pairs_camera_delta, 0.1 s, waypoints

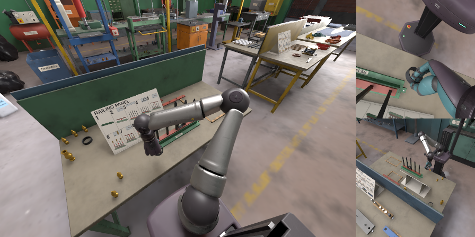R -123 153 717, -17 15 97, 33 94 -8, 1, tips 15 39 124, 25 53 126, 7 55 125, -10 43 56, -22 42 50. Base. Head -31 45. Camera 754, 0 -71 -71

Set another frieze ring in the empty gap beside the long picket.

position x=+69 y=-39 z=+50 rotation rx=+11.2 ry=-10.3 rz=-10.0 grip=-1 thumb thumb_x=+2 thumb_y=+14 thumb_z=-5 index index_x=-2 index_y=-7 index_z=-2 middle middle_x=-1 middle_y=-7 middle_z=-3 ring ring_x=+1 ring_y=-1 ring_z=+1 little little_x=+0 little_y=+0 little_z=+0 | base forward=+0 left=-1 turn_left=+0.0 | head pan=+0.9 tilt=+0.2
